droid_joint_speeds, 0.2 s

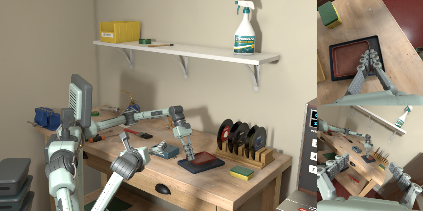R joints 28 63 31 102 -43 87 -44, 421 -336 299, 35 93 -10, 91 -31 27, 116. L joints 89 42 -71 89 -83 77 -14, 650 99 56, 26 -47 -85, -88 -48 0, 2. Torso joints 276. Camera 367 -1610 824, 7 96 -28, 100 -7 0

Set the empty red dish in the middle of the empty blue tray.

[0.00, 0.00, 0.00, 0.00, 0.00, 0.00, 0.00, 0.00, -0.07, 0.00, -0.01, 0.01, -0.03, -0.05, -0.04, 1.00, 0.000]
